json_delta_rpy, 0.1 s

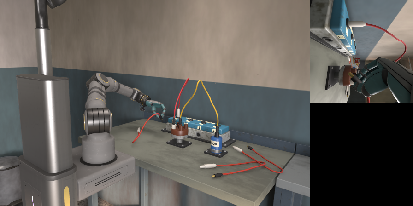R 499 31 123, -41 -64 -65, 59 -73 35, 8, tips 13 30 103, 18 50 105, 3 51 105. Base. Camera -560 -801 463, 76 62 -19, 64 -77 1

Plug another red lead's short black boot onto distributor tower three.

{"arm": {"position": {"x": 2.8, "y": -5.8, "z": 4.6}, "rotation": {"roll": -1.3, "pitch": 2.7, "yaw": 2.2}, "grip": 0.00}}
